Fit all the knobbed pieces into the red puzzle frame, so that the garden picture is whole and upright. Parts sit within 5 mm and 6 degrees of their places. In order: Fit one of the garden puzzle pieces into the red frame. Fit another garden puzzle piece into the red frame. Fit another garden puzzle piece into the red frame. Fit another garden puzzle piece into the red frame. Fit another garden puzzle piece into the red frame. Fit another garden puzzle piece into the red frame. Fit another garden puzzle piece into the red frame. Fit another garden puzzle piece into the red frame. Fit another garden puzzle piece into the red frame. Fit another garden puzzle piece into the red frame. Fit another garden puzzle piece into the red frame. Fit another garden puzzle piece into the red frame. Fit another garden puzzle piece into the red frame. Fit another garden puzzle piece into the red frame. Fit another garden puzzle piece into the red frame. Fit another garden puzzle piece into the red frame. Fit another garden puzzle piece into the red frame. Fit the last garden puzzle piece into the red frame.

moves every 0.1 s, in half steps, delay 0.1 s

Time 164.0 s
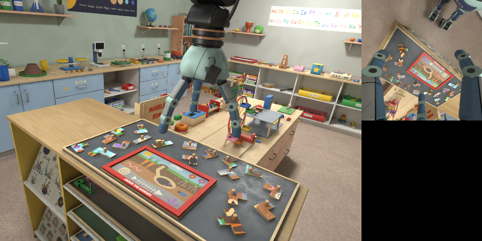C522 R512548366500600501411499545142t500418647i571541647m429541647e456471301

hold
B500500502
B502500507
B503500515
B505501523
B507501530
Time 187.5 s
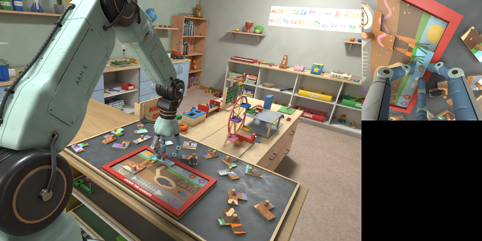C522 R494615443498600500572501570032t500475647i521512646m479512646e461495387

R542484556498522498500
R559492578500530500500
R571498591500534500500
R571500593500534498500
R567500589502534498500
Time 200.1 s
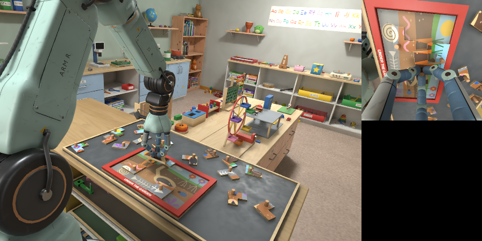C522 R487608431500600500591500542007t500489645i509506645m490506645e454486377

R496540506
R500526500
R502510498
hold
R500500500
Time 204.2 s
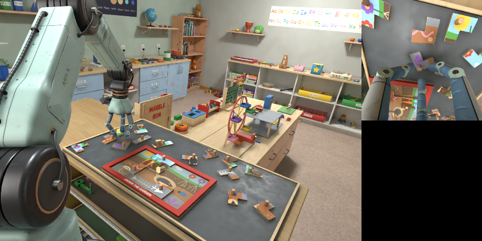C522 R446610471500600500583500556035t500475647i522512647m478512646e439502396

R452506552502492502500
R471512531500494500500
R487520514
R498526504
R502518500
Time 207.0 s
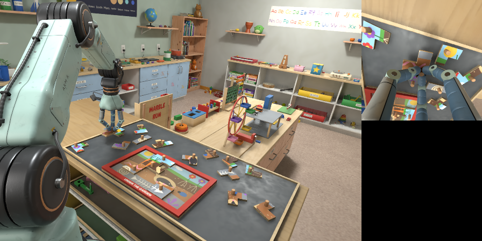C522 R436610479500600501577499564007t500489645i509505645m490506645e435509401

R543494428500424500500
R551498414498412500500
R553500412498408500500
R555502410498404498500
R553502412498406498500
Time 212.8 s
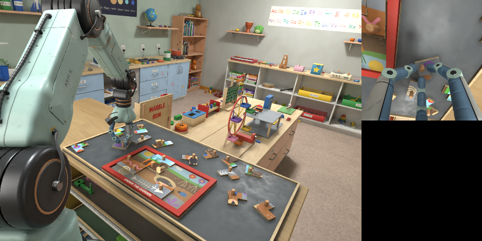C522 R451618466500600500439500579021t500483647i516510647m484509647e441504397

R500510498t500503500i496498500m504498500
R500504500t500504498i496498498m505498498
R500502500t500508496i490494494m510494494
Rt500511494i487493492m513492492
hold
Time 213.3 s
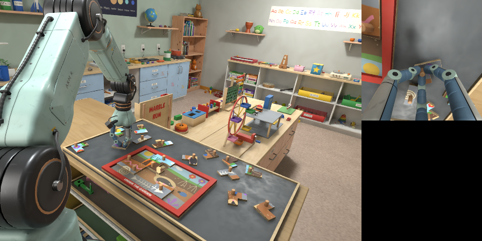C522 R451621466500600500439499579008t500489646i511506646m489506646e441505398

R500496500m513493492
R500482500i487493492
R500468500
R500456500
R502450498
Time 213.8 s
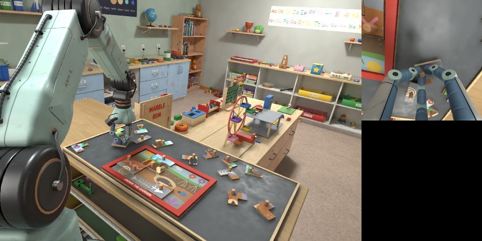C522 R451617466500600500439499579007t500490646i511506646m490506646e441503397

R511458484500502500500
R521472469500506500500
R538486443500510500500
R555494420500514500500
R562498406500516500500t500510494i486493492m514492491
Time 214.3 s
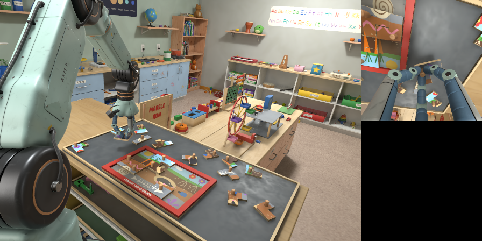C522 R456608459500600501442499582007t500490646i511506646m490506646e442495389

R568500398498518500500t500511494i486492491m515492491
R568502398498518500500
R568502400498518500500
R568500400498518500500
R568500400498520500500
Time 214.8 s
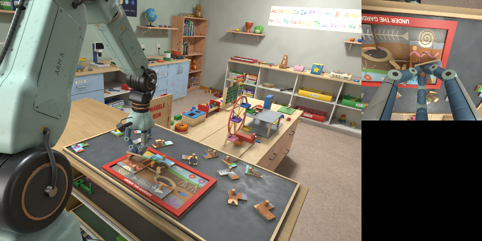C522 R474608432499600502457498590006t500490645i511506645m490506646e448485376

R568502398498520498500
R568502398498518498500
R568502400498518500500
R570500401498518500500
R564500406498516500500
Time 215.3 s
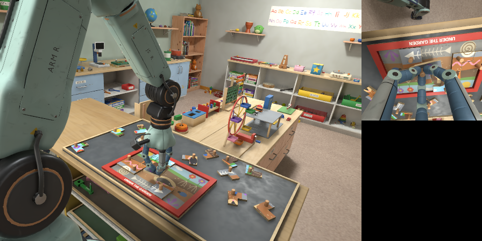C522 R493609405499600502473498596006t500490645i511506645m490506646e455479364

R557502416498516498500
R540510441498512498500
R525520465498506498500
R513534486
R504542496
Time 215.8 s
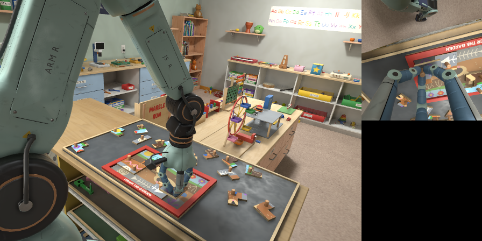C522 R506611386500600502485498599006t500490645i511506645m490506646e462478359

R500528500
R500508502
hold
R500500500
hold
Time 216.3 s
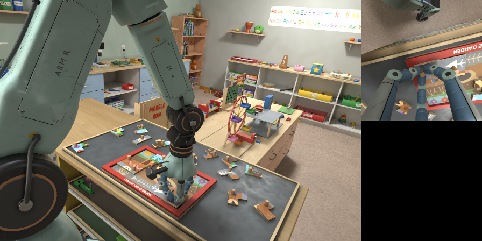C522 R507616385500600501485499599006t500490645i511506645m490506646e466480362

Ri485493492
hold
hold
R502500502500502502500
R504500504500504502500
R506500504
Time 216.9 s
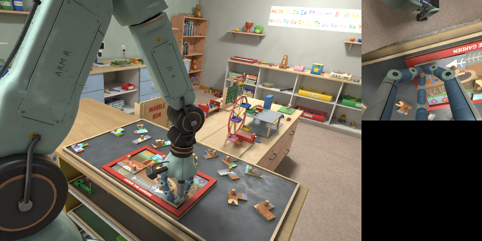C522 R507616386499600501486499599007t500490645i511506646m490506646e467480362

hold
R500504500
R500508500
R500510500502502500500
R500512500
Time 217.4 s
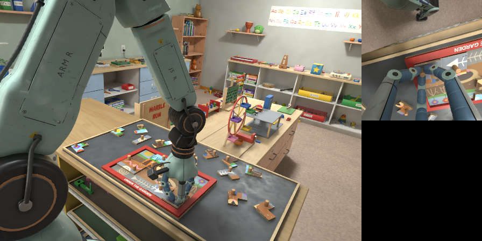C522 R507618386499600501487499599007t500490645i511506646m490506646e468481363

R498510498500502500500
R498506500
R500502500
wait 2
R500500500t500507497i489495494m511494494
Rt500502499i497498498m503498498
R500500500t500499500i501501500m499501500
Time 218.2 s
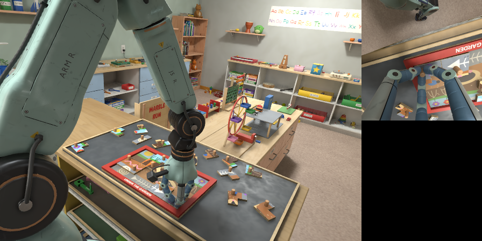C522 R507619386499600501488499599008t500490646i511506646m489506646e469482364

Rt500497500i503502500m497502500
R500500500t500494500i504503500m496503500
R500496500t500485500i511507500m488507500
R500478500t500488501i509505501m491505501
R502462500
R516462501
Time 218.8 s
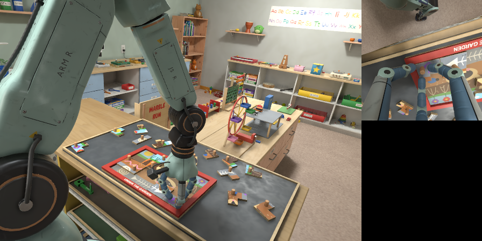C522 R507616386499600501488499599032t500476646i521512646m479512646e467481363

R536472501500502500500
R568484507500506500500
R594494509498506500500
R610500508498506500500
R616500508500508498500
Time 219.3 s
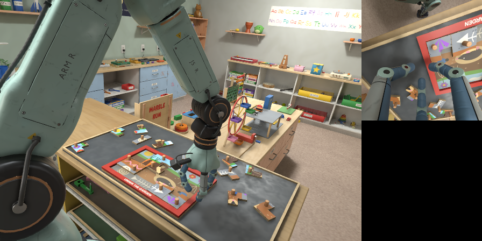C522 R524610388499600501492499600034t500475647i522512647m478512647e472481361

R616500510500508498500
R616500510500508498500
R618502510500508498500
R618502510500508498500
R610500508500508498500
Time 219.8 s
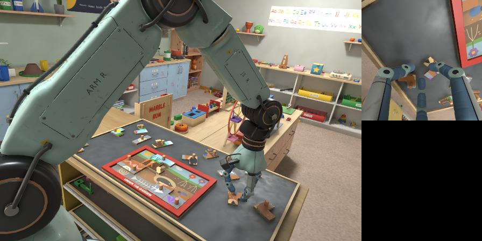C522 R556610391499600501499499600034t500475647i522512647m478512647e492493363

R598500508500506498500
R568506507500504498500
R540514503
R518522503500502498500
R506526500
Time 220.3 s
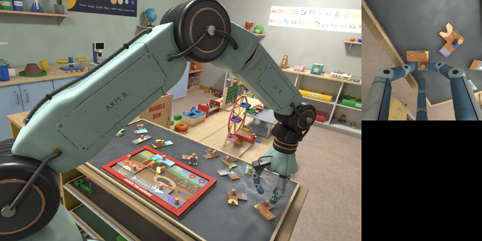C522 R576612392499600500504500600034t500475647i522512647m478512647e506505364

R500516500
R498506500
hold
hold
hold
R498502504t500513500i489494500m511494500
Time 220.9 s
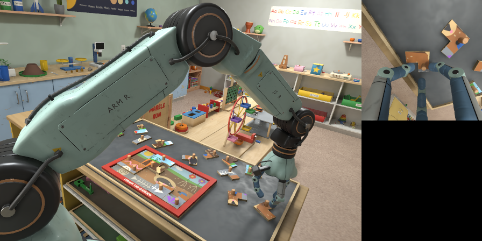C522 R576615392500600500504500600034t500475647i522512647m478512647e508507364

R496506508500498498500
R498516508t500512500i489494500m511494500
R500522504t500505498i494497497m506496497
R500522500t500502499i497498499m503498499
R500516500t500501500m501499500
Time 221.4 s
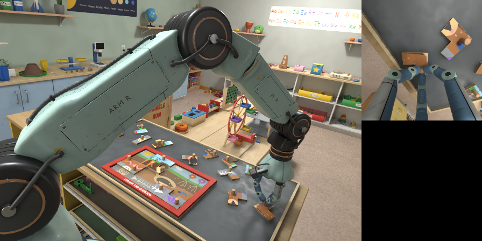C522 R576619394501600500503500600009t500488646i511506646m490506646e508509365

R500512500t500504499i496497499m503498499
R500506500t500509496i489494494m510494494
Rt500513493i484491490m516491490
Rt500512494i486492491m514492492
Rt500511494m513493492
R500498500t500508496i490494494m509495495
R500484500m510495495
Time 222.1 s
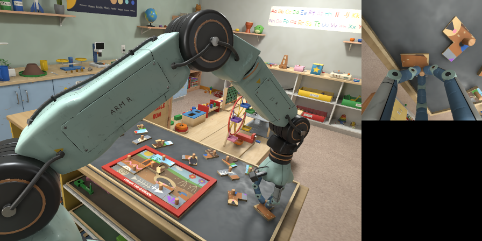C522 R575621394501600500503500600007t500489646i510506646m491505646e509510366

R500468500
R500456500i489493494m510495494
R498448500500504500500
R484458503500514500500
R466472509500528500500
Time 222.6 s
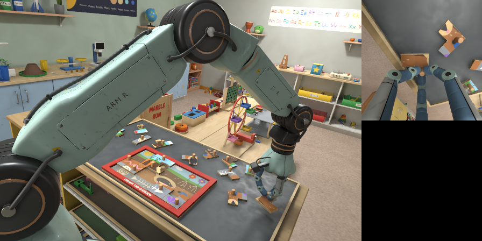C522 R575612394501600501504499600007t500489646i511506646m491506646e506505364

R433484518500554502500
R407494525502578502500t500509496i488493493m511494494
R393498528500590500500t500510495i486492492m513493493
R387498532500596502500t500512494i485491491m514492492
R383500532500598502500i484491490m515492491
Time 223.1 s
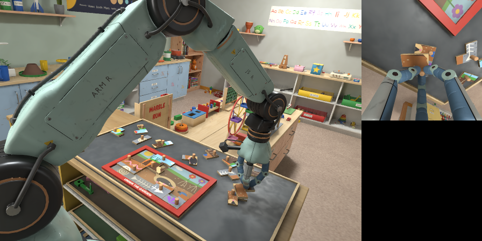C522 R556608398501600501557499582007t500489646i510506646m491506646e492495366

R385500530502598502500t500511494i485491491m514493492
R387500530502596502500i486492491m513493492
R385500532500598502500t500510495i487492492
R387500532500596502500
R385500532502598502500
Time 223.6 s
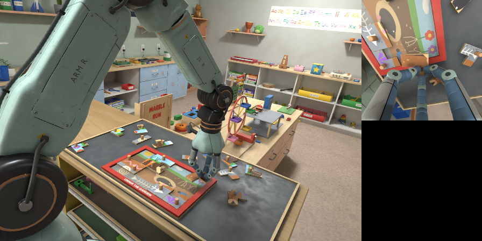C522 R524608407501600501600499505007t500489646i510506646m491506646e473486369

R387500530502596502500
R387500530502596502500m512494493
R393500528500592502500
R405502524500582502500
R433508520502560502500
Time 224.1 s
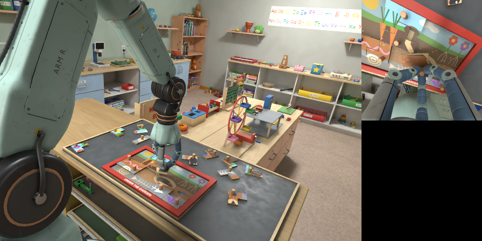C522 R493608414501600501565500424007t500489646i510506646m491506646e455481369

R460518513502538502500
R482532505t500508496i489494494m510495495
R496540502500504502500t500507497i491494495m508496496
R500528500t500506497
R500510500
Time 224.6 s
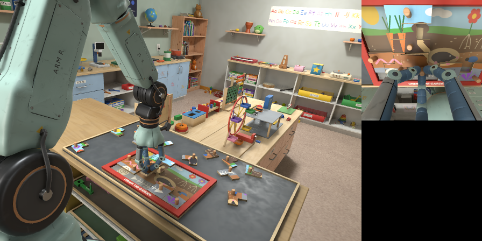C522 R482614417501600501539500408007t500489646i511506646m491506646e452483373

Ri491495495
Rm507497496
hold
hold
hold
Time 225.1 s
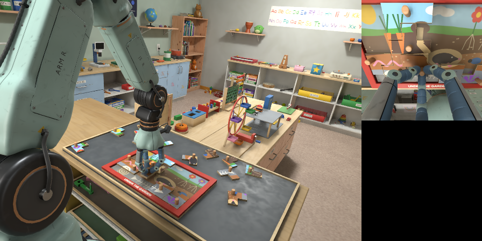C522 R482616417500600501539501408007t500489646i511506646m490506646e452484374

R500500498500502500500m508496496
R502502494500506502500
R502502490500508504500t500507496m509496495
R502502492
R502502498i490494494
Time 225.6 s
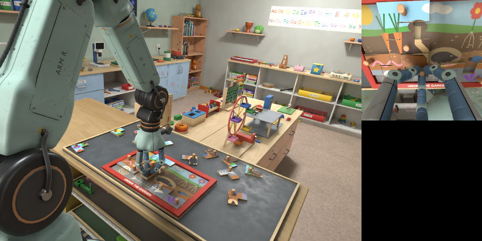C522 R483616416499600501535501406007t500489646i511506646m490506646e453484373

R500506500t500508496i489493494m510495495
R500510500
R500512500i488493493m510495494
R500512502
R500508502
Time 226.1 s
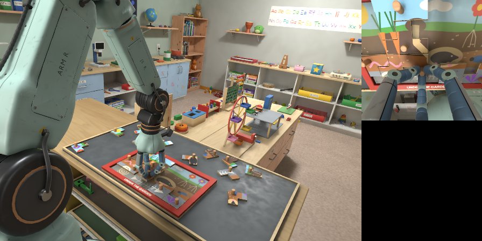C522 R483618416499600501535501406007t500489646i511506646m491506646e454484375

R500504500
Rt500509496m511494494
Rt500510495i486492492m513494493
Rt500512494i485491491m514493492
Rt500506497i492495496m507496496
R500500500t500499500i500500501m500500501
Rt500497500i502501500m498501500
Rt500496500i504502500m496502500
R500500500t500489500i509505499m491506499
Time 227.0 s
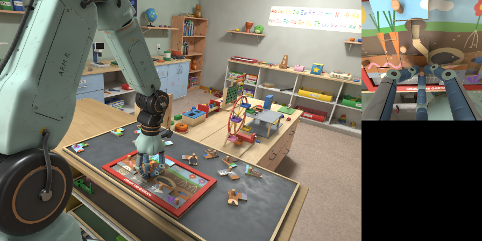C522 R483619416499600501535501406011t500487646i512507647m489506646e454485375

Rt500488500i511507500m488507500
R500488500t500491500i508505500m491505501
R500470500
R498462508
R495468524
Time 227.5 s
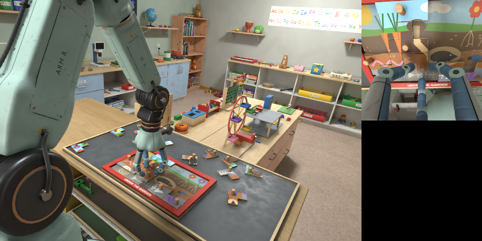C522 R483614416499600501535501406035t500475646i522513646m478513647e453483373

R490480552
R483488583500502500500
R478496605
R476498615500502500500
R476498619500504500500
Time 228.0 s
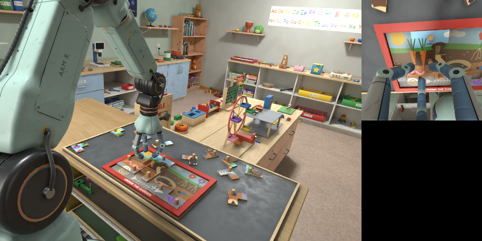C522 R478610436499600500534501406035t500475646i522513646m478513647e451486378

R476500619
R476500619502502500500
R476500619502502500500
R478500613
R478500607502502500500
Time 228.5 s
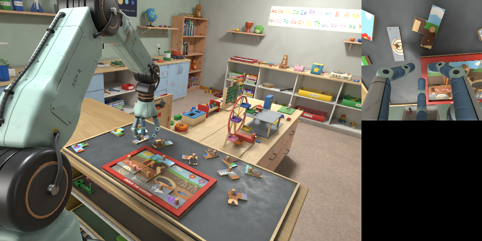C522 R471610469499600500531500405035t500475646i522513646m478513647e451501395

R483502585
R488510558
R495518530502502500500
R498524510
R500522502
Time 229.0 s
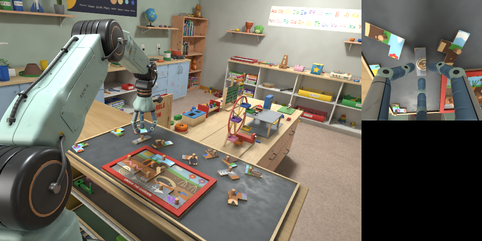C522 R468612485499600500530500405035t500475646i522513646m478513647e451517406

R500512500
hold
hold
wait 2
R496506498t500511500i490494500m510494500
R494510496
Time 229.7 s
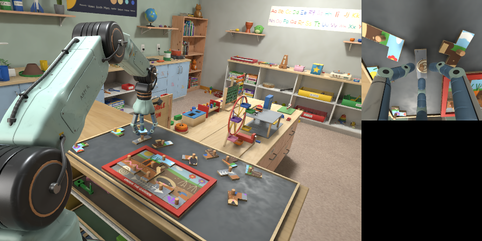C522 R468615485499600501530501405035t500475646i522513646m478513647e452518407

R496516498t500512500i490494500m511494500
R498522500t500502499i497498499m504498498
R500524500t500506497i492496496m508495495
R500518500t500502500i498499499m503498499
R500510500t500506498i492496497m508495497
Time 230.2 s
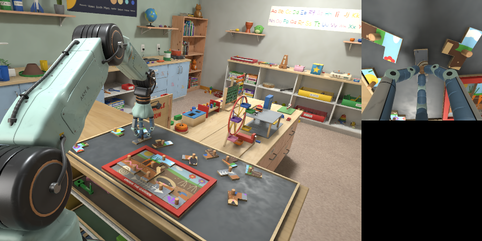C522 R467619485499600500530501405010t500487646i512507646m489506645e451520408

Rt500510496i488493494m513493494
Rt500512494i485491491m515492491
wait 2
R500498500
R500486500
R502470500t500509495i488493493m512494492
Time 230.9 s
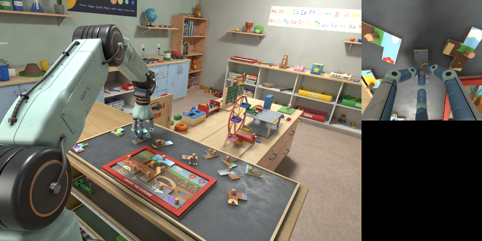C522 R467620485499600500530501405007t500489646i510506645m491505645e451520408

R502456500t500507497i491494495m510495495
R500448498500498498500
R497458484500488498500
R493472468500476500500m510495494
R492486440500456500500
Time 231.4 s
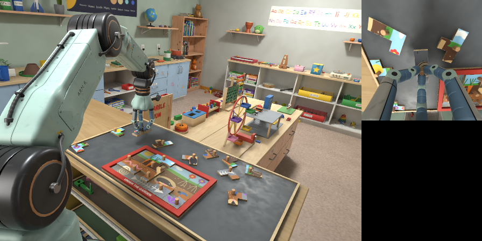C522 R466609482500600501536501407007t500488646i511506646m491505646e450514404

R489494414498438500500
R484496397498426500500t500508495i489494494m511495493
R484498393498420500500t500510495i488494493m512494493
R484500393498420500500t500511494i486493492m514493492
R484502393498420500500i485492491m515493491
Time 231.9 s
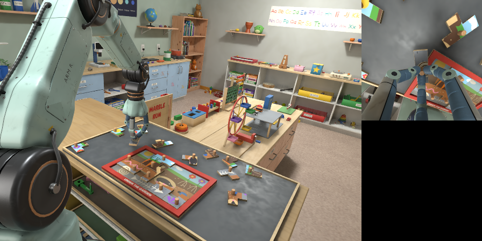C522 R463608458500600501584501446007t500489646i511506645m491505645e446496390

R484500393498420500500
R484500393498420502500
R486500401498426502500
R487502411498434500500
R490510436498450500500
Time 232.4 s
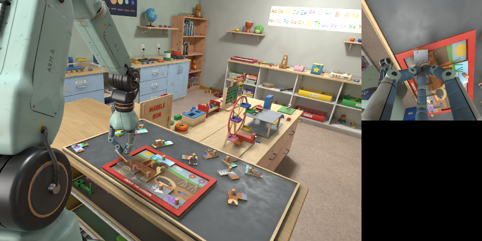C522 R459608429499600501599500516007t500489646i511506645m491505645e441483374

R495520464498472500500
R499532484498486500500t500509495i488493493m512494492
R498540494t500507497i490495495m510496495
R500528500
hold
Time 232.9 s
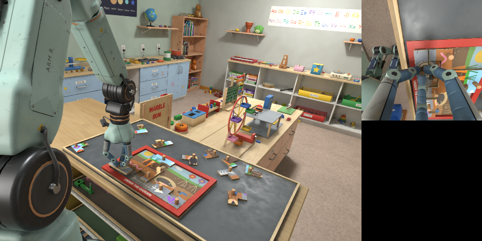C522 R458615422500600500594500535007t500489646i511506646m491505645e441482372

R500500500t500507496m511495494
hold
hold
hold
hold
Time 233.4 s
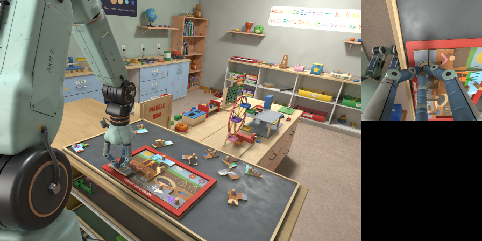C522 R458616422500600500594500535007t500489646i511506646m491506646e441483373

R502500500502502500500
R506500498504504498500
R506500496504506498500
hold
R500504500
R500508502
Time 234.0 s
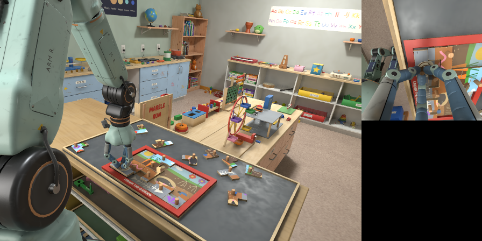C522 R459616421501600502595499532007t500489645i511506646m491506646e441482373

R500512500
R500512500
R498510500500498500500
hold
R500502500i489494494m512495493
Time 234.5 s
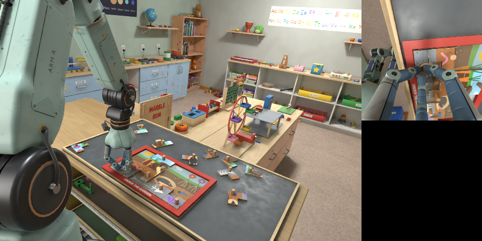C522 R459618422501600502595499532007t500489645i511507646m491506646e441484375

Rt500508496i488493493m513494492
Rt500510495i486492492m515493491
Rt500507496i490494494m511495494
Rt500502499i497498499m503499499
R500500500t500498500i501501500m499501500
Rt500496500i503502500m497502500
Rt500495500i505503500m495503500
R500500500t500488500i511506500m488507500
R500494500t500490501i509505501m489506501
R500478500m492504501
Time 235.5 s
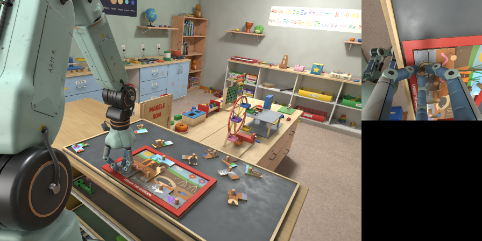C522 R459618421501600502595499532019t500482646i516509646m486509646e441484375

R498464502
R486466509500504500500
R471476521500506500500t500499500
R446486540498510500500
R426492555498516500500
